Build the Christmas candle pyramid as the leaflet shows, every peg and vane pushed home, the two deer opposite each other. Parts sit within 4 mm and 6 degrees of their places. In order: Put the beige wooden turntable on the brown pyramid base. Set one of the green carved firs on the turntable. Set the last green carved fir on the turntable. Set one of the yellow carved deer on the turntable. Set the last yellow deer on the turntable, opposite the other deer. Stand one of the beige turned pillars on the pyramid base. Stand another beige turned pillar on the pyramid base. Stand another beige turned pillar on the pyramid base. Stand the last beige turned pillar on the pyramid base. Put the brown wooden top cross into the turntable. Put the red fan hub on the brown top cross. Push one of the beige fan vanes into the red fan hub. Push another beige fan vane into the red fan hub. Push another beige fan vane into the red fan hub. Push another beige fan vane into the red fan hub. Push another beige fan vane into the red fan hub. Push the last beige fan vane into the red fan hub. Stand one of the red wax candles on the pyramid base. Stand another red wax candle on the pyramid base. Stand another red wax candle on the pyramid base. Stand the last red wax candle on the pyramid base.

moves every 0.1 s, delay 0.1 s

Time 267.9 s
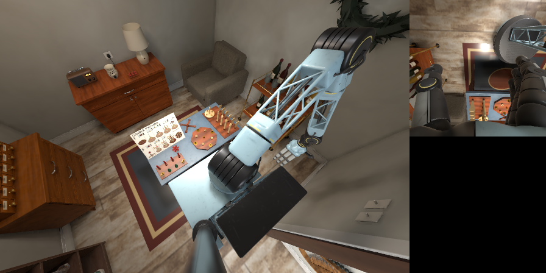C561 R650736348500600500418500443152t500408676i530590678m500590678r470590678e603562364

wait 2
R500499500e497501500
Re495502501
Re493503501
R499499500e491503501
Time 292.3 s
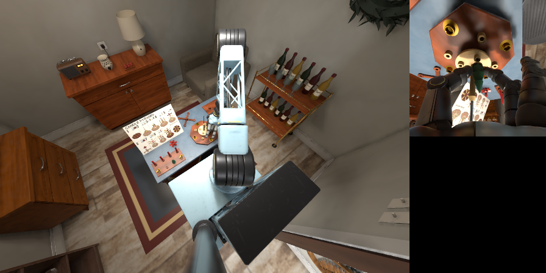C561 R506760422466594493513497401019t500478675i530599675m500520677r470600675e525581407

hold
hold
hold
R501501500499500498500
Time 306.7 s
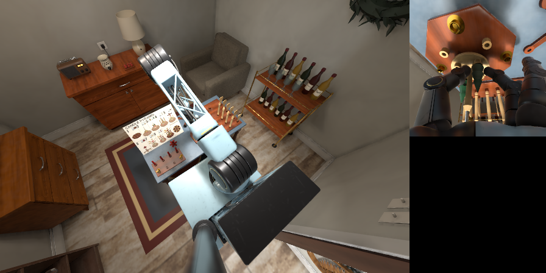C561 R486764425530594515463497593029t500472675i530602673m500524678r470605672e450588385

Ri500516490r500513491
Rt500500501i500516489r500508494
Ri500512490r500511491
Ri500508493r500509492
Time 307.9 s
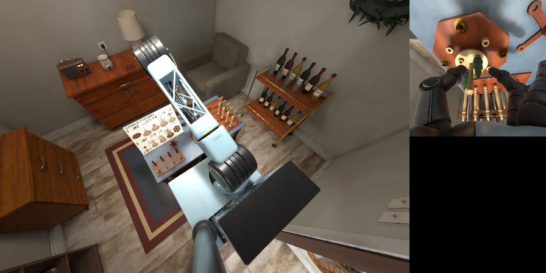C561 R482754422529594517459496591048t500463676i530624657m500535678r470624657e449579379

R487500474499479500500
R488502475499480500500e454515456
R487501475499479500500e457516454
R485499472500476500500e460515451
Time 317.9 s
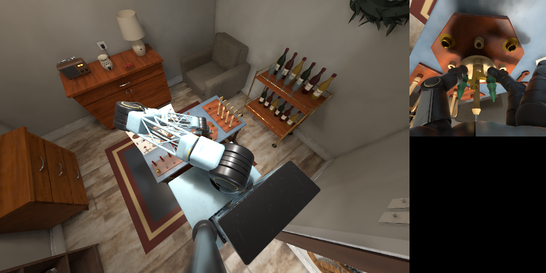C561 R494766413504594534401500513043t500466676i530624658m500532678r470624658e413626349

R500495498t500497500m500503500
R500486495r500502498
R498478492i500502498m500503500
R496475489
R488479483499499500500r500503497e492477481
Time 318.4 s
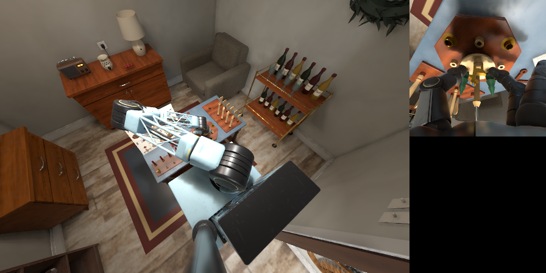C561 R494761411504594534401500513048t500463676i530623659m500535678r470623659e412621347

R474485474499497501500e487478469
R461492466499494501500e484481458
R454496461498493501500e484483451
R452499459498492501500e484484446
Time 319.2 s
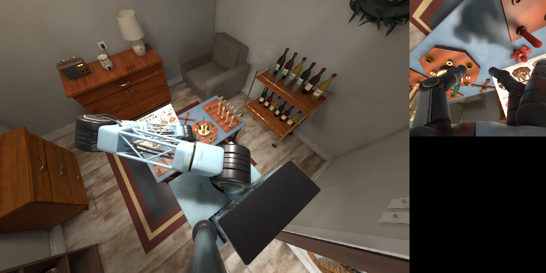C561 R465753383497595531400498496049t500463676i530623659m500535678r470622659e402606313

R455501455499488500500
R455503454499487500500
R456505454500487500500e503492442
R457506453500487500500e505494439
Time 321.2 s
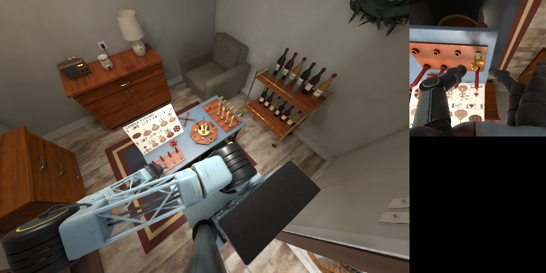C561 R408760321480594528418500442049t500463676i530623659m500535678r470622659e413598239

R495519505t500506500m500495500
R494529509e491531507
R493533510t500506500m500495500r500503497e491535507
R495530509t500506500m500495500e493533506
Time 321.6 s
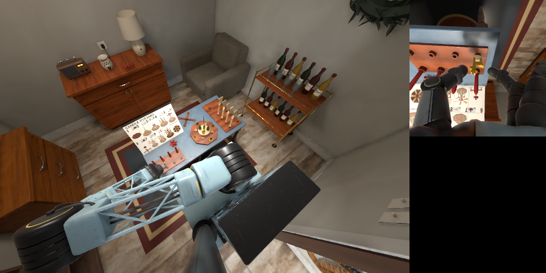C561 R406766323480594528418500442042t500467676i530622659m500532678r470621660e411605241

R496522507t500506500m500495500e495524506
R498512504t500506500m500495500e498514501
Rt500506500m500495500
Rt500506500m500495500
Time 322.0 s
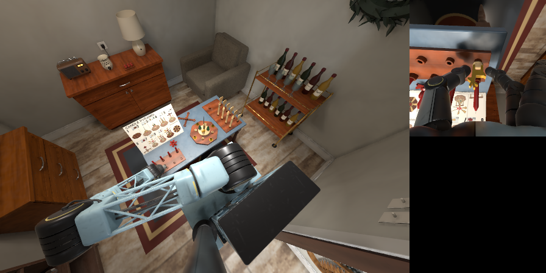C561 R404776326480594528418500443030t500473676i530622660m500526678r470621660e408615243

Rt500506500m500495500
Rt500501500m500499500
Rt500510496i500501499m500485494r500502498
Rt500519491i500498502m500470486r500499501
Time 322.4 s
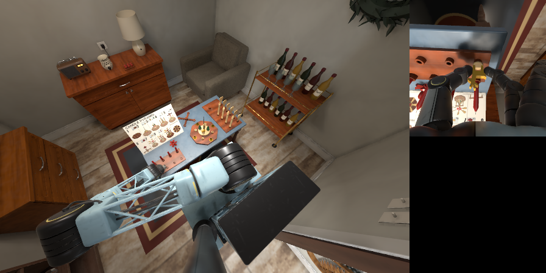C561 R404776326480594528418500442023t500477676i530622660m500524678r470621660e408616243

Rt500527487i500494505m500460479r500495504
Rt500525488i500492506m500461480r500493506
Ri500491507r500492506
Ri500493505r500493505
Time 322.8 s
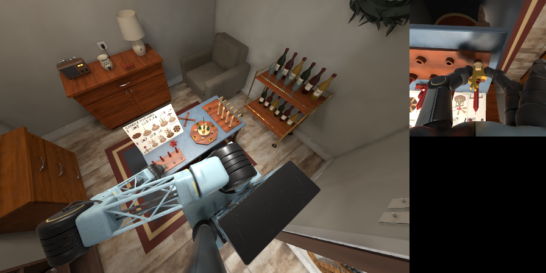C561 R404776326480594528418500442019t500480675i530616664m500522677r470616664e408616243

Rr500495503
R500498500
R500490501500501500500i500498501r500501499
R501480503500503500500i500497502
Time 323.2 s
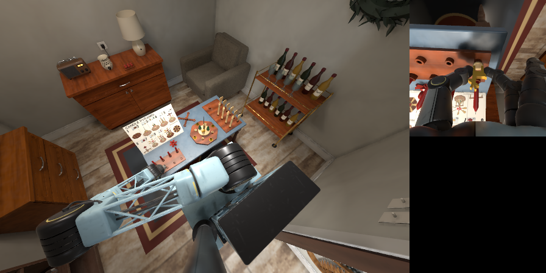C561 R404776326480594528418500442019t500480675i530609670m500522677r470604672e408616243

R505471510498510502500
R511467519497518503500i500496502
R515466527496525504500i500498501
R517468531496529504500
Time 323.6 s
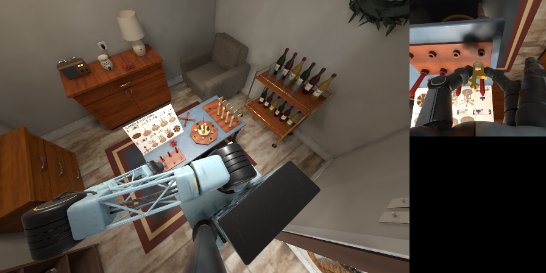C561 R406766330482594529411497454019t500480675i530606672m500522677r470603673e407603250

R518471532496530503500i500497501e499454562
R518474532495530503500e503457564
R519478533495530502500e506460567
R520481533496530502500i500495502e510464570
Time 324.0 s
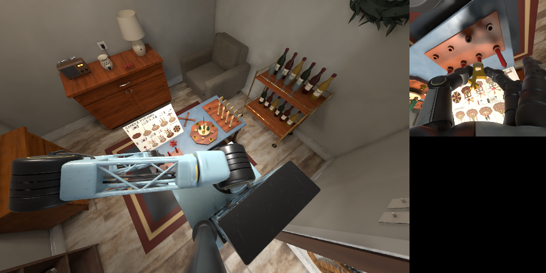C561 R414753343489595529401490495019t500480675i530602673m500522677r470603673e407584274

R520484533496530501500e513468570
R520488531496529500500i500495502m500460480
R520492531496528500500
R521495531497528499500
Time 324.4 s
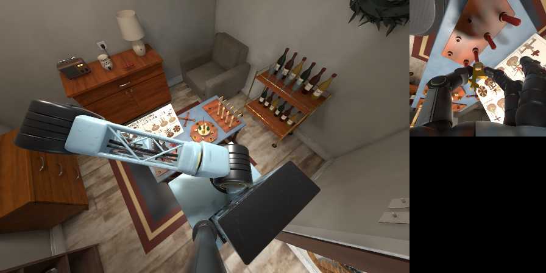C561 R422747356499596527408488537019t500480675i530597675m500522677r470603673e411571301

R522496533497528499500
R522498533497528498500
R523500534497529498500
R524502536497530498500
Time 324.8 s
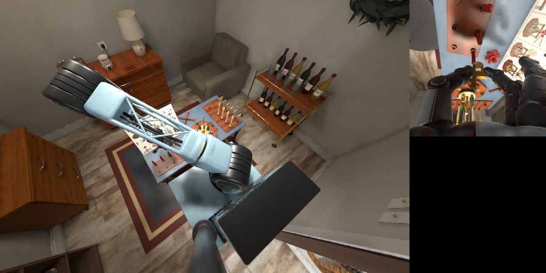C561 R431745370510597521430492571019t500480675i530596676m500522677r470603673e419566326

R525504537498530499500
R525505538498530499500
R525505537498530499500
R525504539499530499500
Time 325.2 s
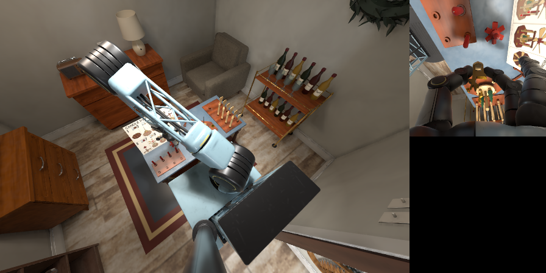C561 R441747385519597512466495594019t500480675i530595676m500522677r470603673e430567349

R526504539499530499500
R526504539499530499500
R526504540500530500500e532510540
R526504540500530500500
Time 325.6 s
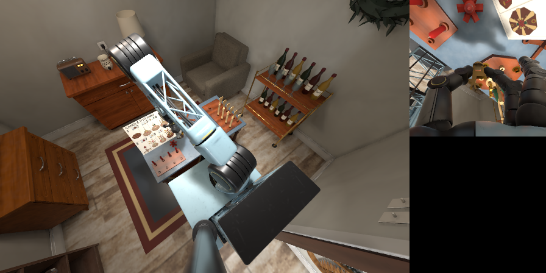C561 R452749401524597500510497600019t500480675i530595676m500522677r470603673e441571367

R526504539500530500500
R526504537499530500500
R526503536499530500500
R528503535499530500500
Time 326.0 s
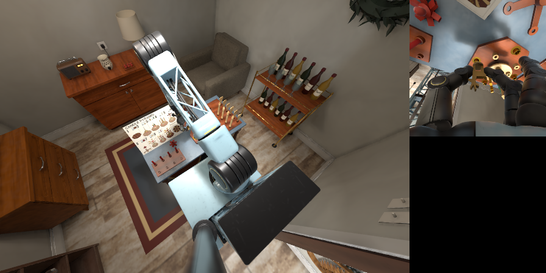C561 R463750416522597490551498586019t500480675i530595676m500522677r470603673e454575382

R529504533499530500500
R529504530499530500500
R529504525498530500500
R530504521497530500500
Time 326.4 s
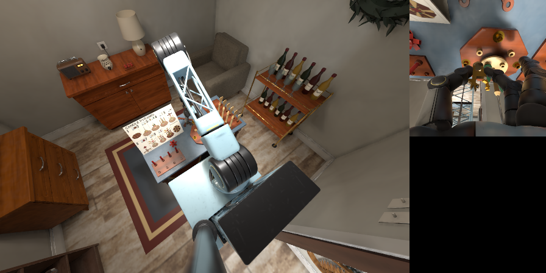C561 R474752430515597480583499556019t500480675i530595676m500522677r470603673e466581392

R532505515497530500500
R534507509497530500500
R534508502497528500500
R532510495496525500500
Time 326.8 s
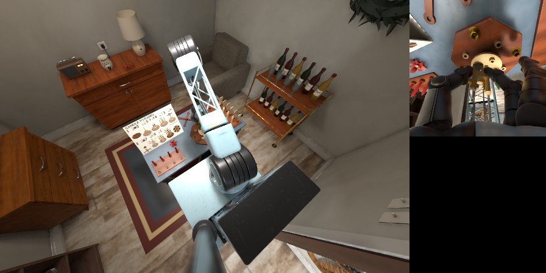C561 R487754437505596471599500516019t500480675i530595676m500522677r470603673e478587400

R524511493497519500500
R516511494498512501500
R508508496499506500500
R503504498
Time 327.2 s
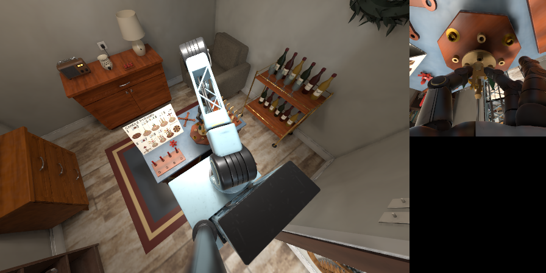C561 R497758435495594467599500488019t500480675i530595676m500522677r470603673e488591405

hold
hold
hold
R500501499
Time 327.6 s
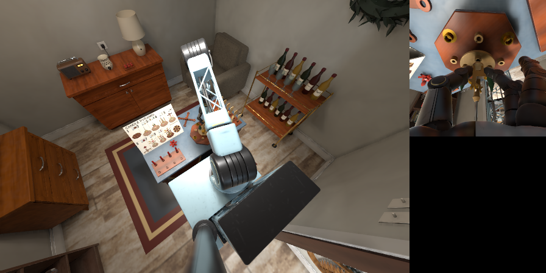C561 R498759434495594466599500486019t500480675i530595676m500522677r470603673e489592406

R499502498501499499500
R499504497501499498500
R499504498
R499505500
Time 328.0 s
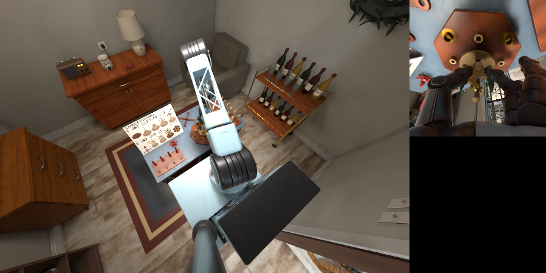C561 R497760434497594467599499486019t500480675i530595676m500522677r470603673e487592406

R500505501
R500505500
R500504499
R500505500
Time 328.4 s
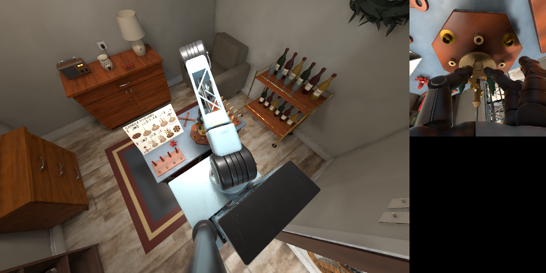C561 R497762434497594467599498487019t500480675i530595676m500522677r470603673e487594406

R500505500
R500505500
R500505500
R500505500
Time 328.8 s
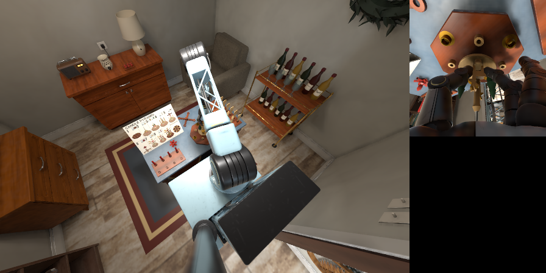C561 R497764433497594467599498487019t500480675i530595676m500522677r470603673e487596406

hold
R500500499
R500499499
hold
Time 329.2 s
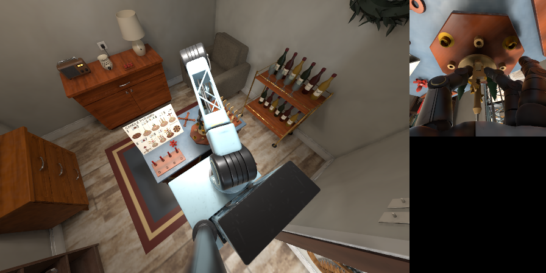C561 R497765434497594467599498486019t500480675i530595676m500522677r470603673e487596407

hold
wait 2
Rt500518493m500469486r500504498
R499500500t500506498m500489497r500501499
Rt500499500m500500501r500501500
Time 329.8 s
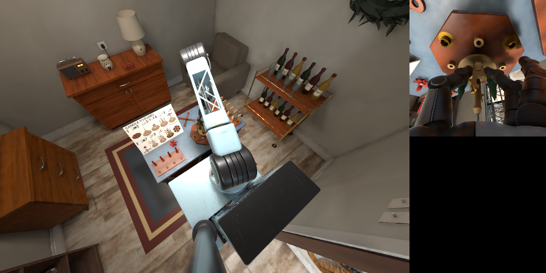C561 R497765434497594467599498487019t500480675i530595676m500522677r470603673e487596407

Rm500501500r500499501
Rr500496503
Rt500499499m500500499
Rt500496500i500504498m500502500r500502499
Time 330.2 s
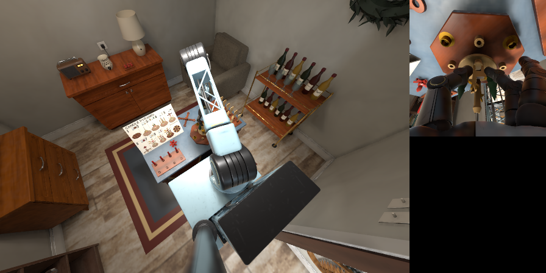C561 R497765434497594467599498487023t500478675i530595676m500525678r470604673e487596407

Rt500490500i500512494m500506500r500510494
Rt500487501i500520489m500510500r500512492
Rt500491501i500520488m500507500r500516489
Ri500516489m500503500r500510493
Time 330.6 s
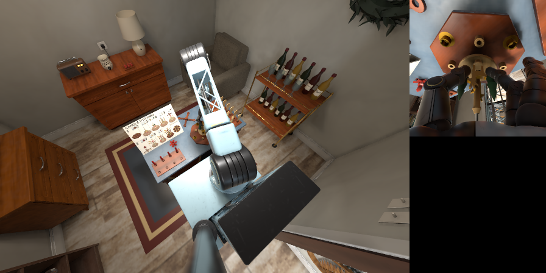C561 R497765434497594467599498486036t500470675i530606670m500529678r470608670e487596407

Rt500499500i500510492r500511492
Ri500506495m500499500r500508493
hold
Ri500502498
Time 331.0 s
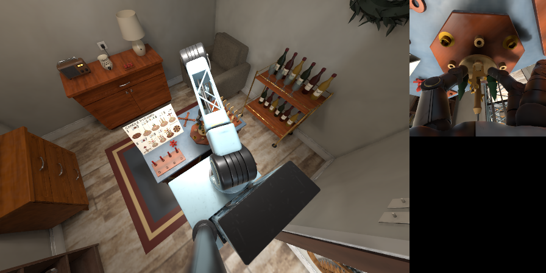C561 R497765434497594467599498486043t500466676i530622659m500533678r470620661e487596407

Rr500502498
Ri500502498
R500498500i500503497
R501490503
R501481506
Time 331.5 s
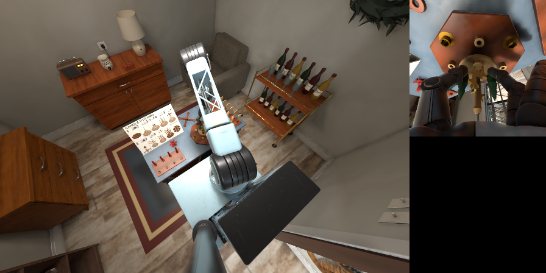C561 R497765434497594467599498486043t500466676i530622659m500532678r470624657e487596406

R503473510501500499500
R506469513502500498500
R516466524505501496500
R526466533508501495500
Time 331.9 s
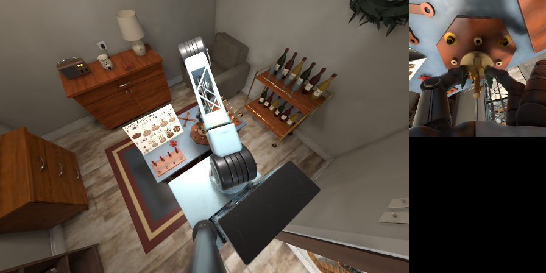C561 R498755438498595469599497486043t500466676i530622659m500532678r470624657e486588404

R534466540510500494500
R536468542511500495500
R538472543511500497500
R540477544510500499500
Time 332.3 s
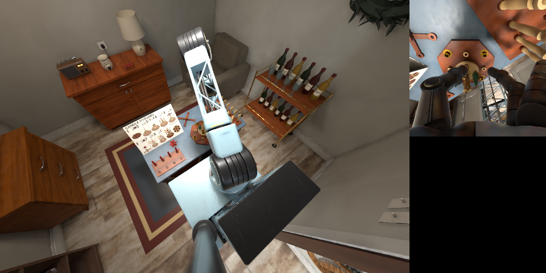C561 R511741453505598482599492485043t500466676i530622659m500532678r470624657e488579401

R541480545510499500500
R538482542509498501500
R529489532507499501500
R520497521505500501500
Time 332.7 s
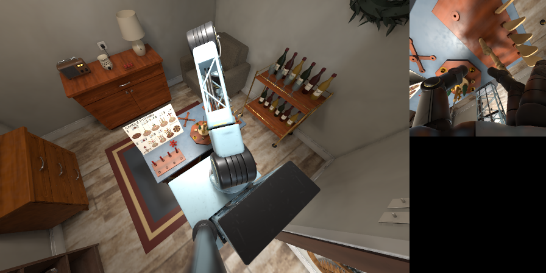C561 R527732472505600495599494485043t500466676i530622659m500532678r470624657e499576403

R509502510503500501500
R502501504
R500500500501500500500
hold
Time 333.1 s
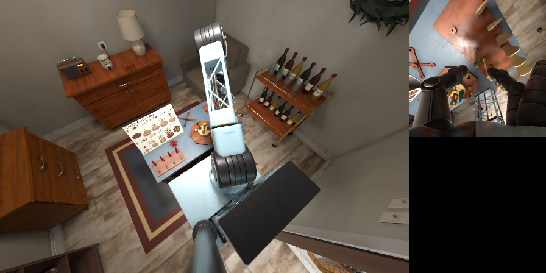C561 R532732478504600499599496485043t500466676i530622659m500532678r470624657e504577404

hold
R500513499t500503500i500503498m500497500
R500526499t500505500m500496500
R500533499m500496500
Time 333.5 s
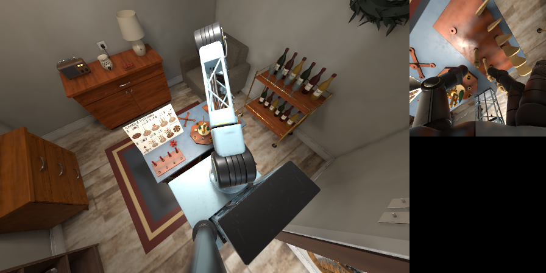C561 R532733478504600500599496485042t500466676i530623659m500532678r470624657e504578405

R500528500t500505500m500496500
R500516500t500504500m500496500
R500505500t500504500m500496500
Rt500504500m500496500
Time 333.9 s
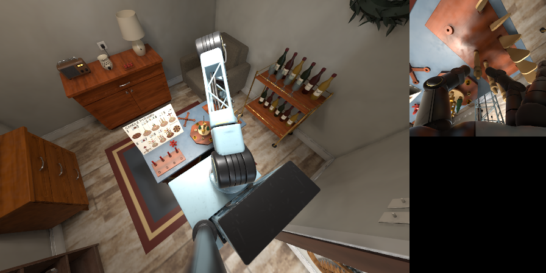C561 R532744477504600499599496485031t500472676i530624657m500527678r470624657e505586408

R500500499t500504500m500496500
Rt500504500m500496500
Rt500504500m500496500
Rt500504500m500496500
